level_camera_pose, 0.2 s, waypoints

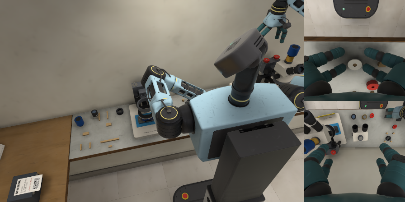R 486 584 883, 0 100 0, -98 0 -19, 101, tips 18 -59 131, 19 59 131, -19 59 131, -19 -59 131. L 221 1023 730, 0 100 0, -98 0 -19, 32, tips 19 24 109, 19 -24 109, -19 -24 109, -19 24 109. Base. Camera 1875, -6 73 68, 100 8 0
R622646471500600500402500481101t500500500i500500500m500500500r500500500 L555756432500600500402500481032t500500500i500500500m500500500r500500500 B500500500

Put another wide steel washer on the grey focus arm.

Rt500499500r500500501 L555756433500600500402500481022t500495500i500505500m500505500r500495500
